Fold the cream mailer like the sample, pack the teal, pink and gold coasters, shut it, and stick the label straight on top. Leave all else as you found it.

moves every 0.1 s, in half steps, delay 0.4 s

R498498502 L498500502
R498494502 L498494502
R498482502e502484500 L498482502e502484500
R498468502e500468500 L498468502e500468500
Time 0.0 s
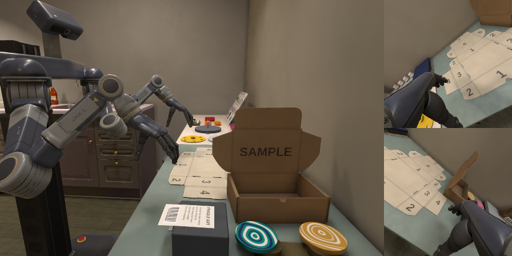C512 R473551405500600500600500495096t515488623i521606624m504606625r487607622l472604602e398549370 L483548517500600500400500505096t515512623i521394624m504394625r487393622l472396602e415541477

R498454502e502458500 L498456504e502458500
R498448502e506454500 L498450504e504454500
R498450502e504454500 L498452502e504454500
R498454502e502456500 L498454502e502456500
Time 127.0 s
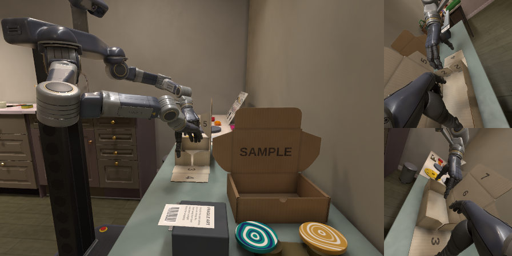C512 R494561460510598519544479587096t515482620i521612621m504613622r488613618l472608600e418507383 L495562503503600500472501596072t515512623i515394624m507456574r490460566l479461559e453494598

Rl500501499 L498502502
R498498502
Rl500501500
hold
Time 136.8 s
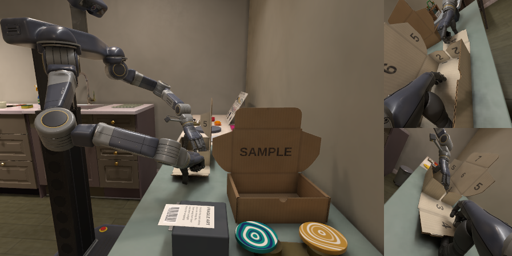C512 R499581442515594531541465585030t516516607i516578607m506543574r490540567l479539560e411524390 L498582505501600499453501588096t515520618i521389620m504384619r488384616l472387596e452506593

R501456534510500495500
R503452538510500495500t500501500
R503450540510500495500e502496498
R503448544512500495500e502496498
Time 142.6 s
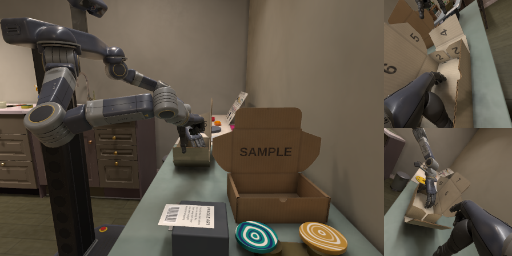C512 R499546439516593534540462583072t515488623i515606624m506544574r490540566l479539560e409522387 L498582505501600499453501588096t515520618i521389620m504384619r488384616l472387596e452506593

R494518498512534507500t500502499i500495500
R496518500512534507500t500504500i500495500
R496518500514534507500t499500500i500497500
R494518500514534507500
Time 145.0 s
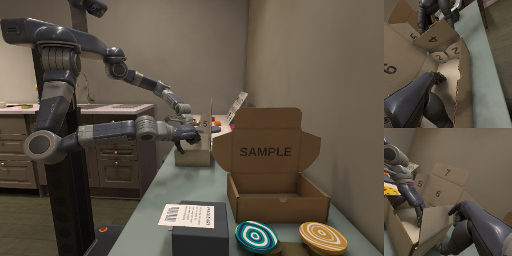C512 R498559465533580550576446537049t515503624i515591625m506544574r490540566l479539560e390544407 L498582505501600499453501588096t515520618i521389620m504384619r488384616l472387596e452506593

R503520518497504508500
R501514514
hold
Ri500499499
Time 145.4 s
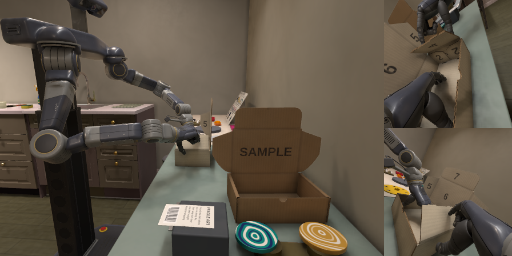C512 R499560468530580552567444549049t515503624i515591626m506544574r490540566l479539560e394543407 L498582505501600499453501588096t515520618i521389620m504384619r488384616l472387596e452506593

hold
Rt500503500i500498499
R500504502494494502500t500505501i500495501
R502506504490488499500t500516500i501485501m500500498r500500497l500501498
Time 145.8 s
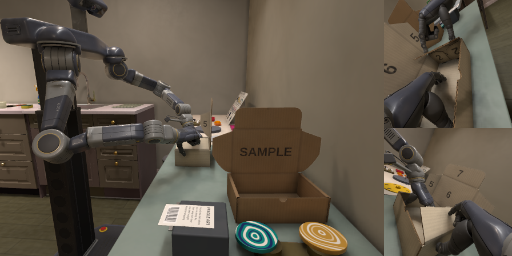C512 R499563471528582550570446548049t515503624i515591626m506544574r490540566l479539560e395543407 L498582505501600499453501588096t515520618i521389620m504384619r488384616l472387596e452506593

R502506506490484499500t502529497i503469498m500500497
R500506506490484499500t502534494i503464495m500500497r500500497l501500497
R500506506490480497500t503523496i502479497m500500497r500500497l501500498e529482482
R501504508490478495500t504525494i502484495
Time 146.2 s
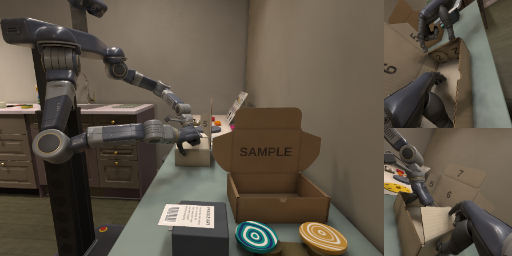C512 R499563471527582550569447550047t515505624i514592625m506544574r490540566l479539560e396542406 L498582505501600499453501588096t515520618i521389620m504384619r488384616l472387596e452506593

R503504508490478493500t503515497i500495499m500500499r500500499
R501506510490478493500t501504500i499506501m500500502r500500502l500500502
R501506510490476493500t501493501i498516503m500499504r500501503l500500503
R501506510490476493500t501495501i499514502r500501503l500500503
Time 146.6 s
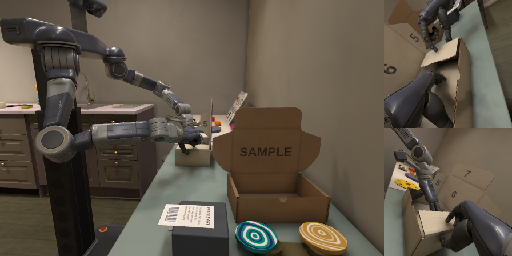C512 R499564470522586546559451564017t514521624i516564624m506544570r490540562l479539556e403538402 L498582505501600499453501588096t515520618i521389620m504384619r488384616l472387596e451506593

R501508508488478495500t501494501i499512501m500500502r500500502
R502508504484480495500t501498500i499505500m500501501
R500508504482480495500m500501501
R500508504480480497500t500503500i500497500
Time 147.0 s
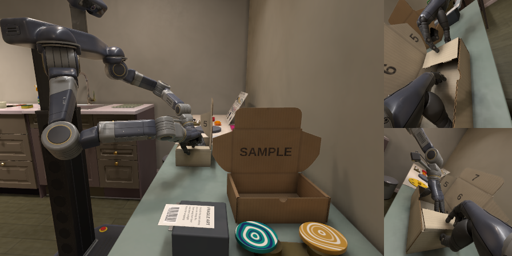C512 R499565471519588544547453574020t514521624i516569625m506543572r490540564l479539558e408536401 L498582505501600499452501588096t515520618i521389620m503384619r488384616l472387596e452506593

R500508502480480497500t500508499i501494500e537470491
R500506502480480495500t501510499i502492500m500500498r500500498l500500499e535470493
R500506502478482496500t500508499l500500498
R498506500476482498500t500506499i501492499m500500498
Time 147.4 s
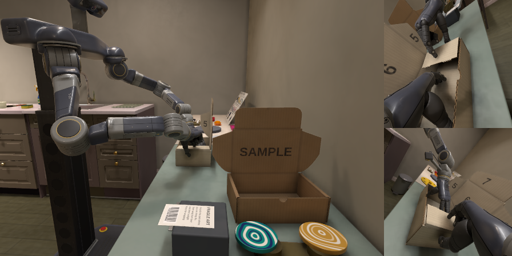C512 R499567472516592536531461587030t515516624i514580625m506544574r490540566l479539559e416531400 L499582505501600499452501588096t515520618i521389620m503384619r488384616l472387596e452506593

R498508500476482498500t499506499r500501499
R500508500476482498500i500493499m500500499
R501510492486488497500t499505499i501494499
R499512484500492498500
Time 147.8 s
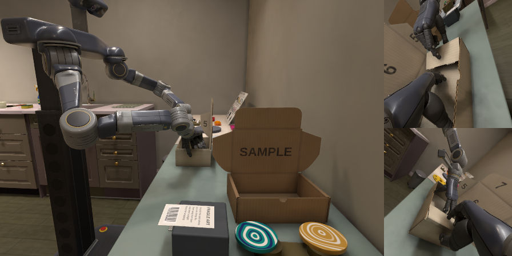C512 R499568472515596525518473594022t516523624i515576625m506544573r490540565l479539558e422526399 L499582505501600499452501588096t515520618i521389620m503384619r488384616l472387596e452506593

R497510486516494499500t500504500i501495500
R499508490526496498500r500500499
hold
R498504496506500498500i501494499
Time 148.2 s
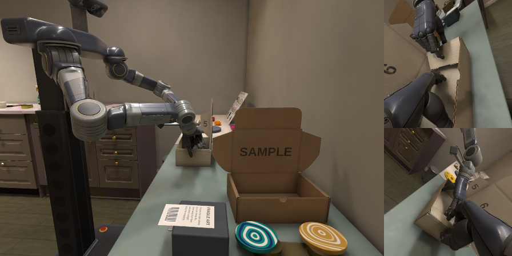C512 R499569471515598512506487599016t516526623i515572625m506543571r490541564l479539557e428521399 L499582505501600499452501588096t515520618i521389620m503384619r488384616l472387596e452506593

R498502498502500500500m500500499
Rl500500499
R500504496502500500500r500500499
R498506496510498501500m500500499e496506502
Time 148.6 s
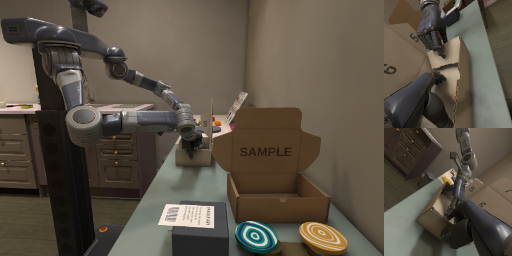C512 R499571469516596524503475597013t515530623i515573625m506543571r490541563l479539557e424526400 L499582505501600499452501588096t515519618i521389620m503384619r488384616l472387596e452506593

R498510494516498499500r500500499l501501499
R498518494516498499500m500500499r500500499
R498528494512500501500m500500499l500501499
R498534496504500500500r500501499l500500499
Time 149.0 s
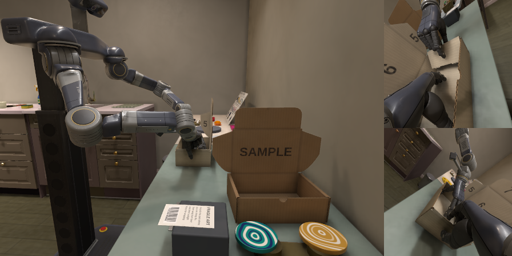C512 R499571469516595526503474596013t515530623i515573625m506543570r490541563l478539557e424526400 L499582505501600499452501588096t515519618i521389620m503384619r488384616l472387596e452506593

R498538496494500502500
R498538498482502505500
R498538500471504506500
R498536502467506506500e519478489
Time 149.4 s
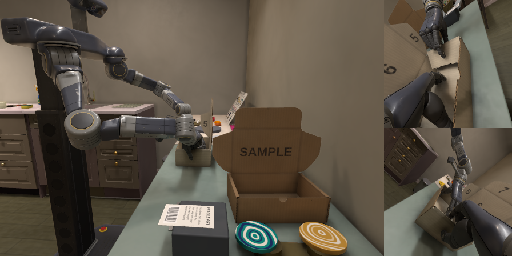C512 R499571469516592537501463593014t515530623i515573625m506545567r490541561l479540556e422529402 L498582505501600500452501588096t515519618i521389620m503384619r488384616l472387596e452506593

R498534502467506506500t500503499i501494499
R498532500470504504500t500504499 Lt501493502
R496530500476502504500
R496528500486502503500t500504500i500497500m500499505r499500498l500500499
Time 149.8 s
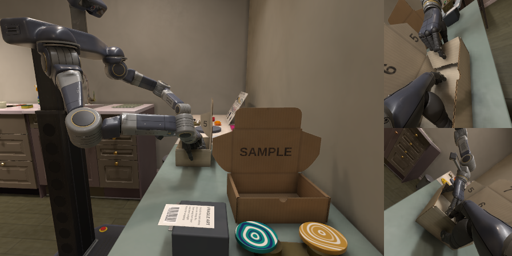C512 R499572470516595526502473596014t516529623i515570625m506546564r490542561l479540555e424527401 L498582505501600500452501588096t514519618i521389620m503383619r488384616l472387596e452506593

R496526498t500504500i500496500
R496512496t500506499i500495500m500499507r500500499
R497498492500500504500t501508498i501492499r500500501l501500501
R497490492t501510497i502490497m500499507
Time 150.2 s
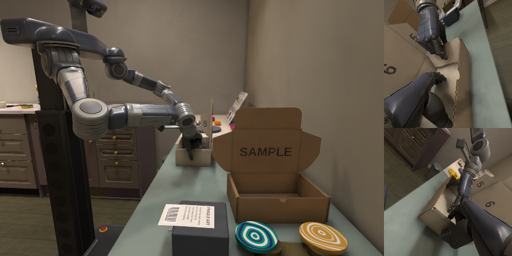C512 R499573470515599504506495600009t516532623i516566624m506545561r490542561l479540555e430519399 L498582505501600500453501588096t515519618i521389620m503383619r488384616l472387596e452506593

R496484494502502500500t501510497i502486496
R498486494512500499500i502484496r500500501
R499492492522498498500t501509497e478518496 Lt500492503
R501496492524498498500t501511497i502485496e476520500
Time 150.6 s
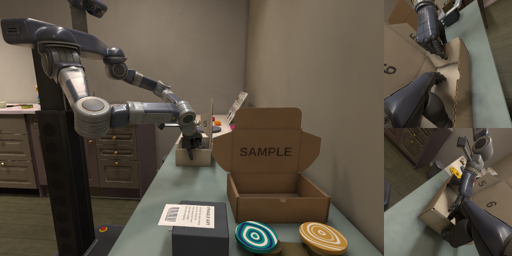C512 R499572470514599502506497600006t516534623i515567625m506544565r490541560l479540554e431519399 L498582505501600499453501588096t515519618i521389620m503384619r488384616l472387596e452506593

R501496492522498498500t501512496i503483494e482520505
R500496494520498499500t501513496i503481494r500500499
R500498494520498499500t501515495i503480493m500500499
R500498494518498497500i503479492l500500499
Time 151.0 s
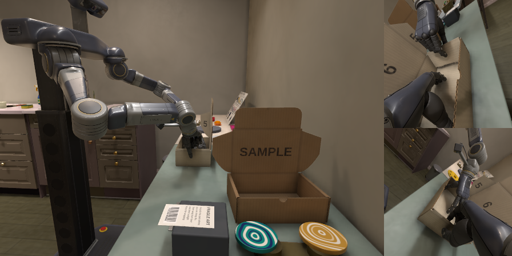C512 R498571469515598512505487599003t516536623i516565625m506543568r490541561l479540555e427522398 L498582505501600499453501588096t515519618i521389620m503384619r488384616l472387596e452506593

R500498494516500497500t501517494i503478492
Rt501517494i503476491r500500499
Rt501518493i502475490
Rt501519492i502473488m500501499
